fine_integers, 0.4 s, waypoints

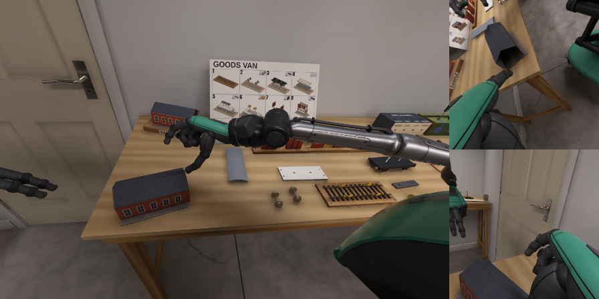R 463 -132 151, 16 63 -76, 88 26 40, 47, tips 15 4 123, 14 89 124, 6 43 74, -10 40 66, -21 39 59. L 536 230 101, 2 16 -99, 18 97 16, 96, tips 17 30 115, 27 -144 97, 5 -153 102, -8 -30 78, -19 -32 73. Base. Camera 139 -45 434, 65 -42 -63, -50 -87 7
46307,-13206,15097,-15070,-23089,-9650,4734,1549,401,12324,1449,8920,12355,640,4349,7378,-1014,3969,6595,-2130,3885,5929,53620,23023,10122,2838,31091,2561,9600,1674,2963,11493,2682,-14357,9688,456,-15317,10208,-836,-3030,7770,-1864,-3235,7258,0,0,0

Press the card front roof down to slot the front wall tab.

done
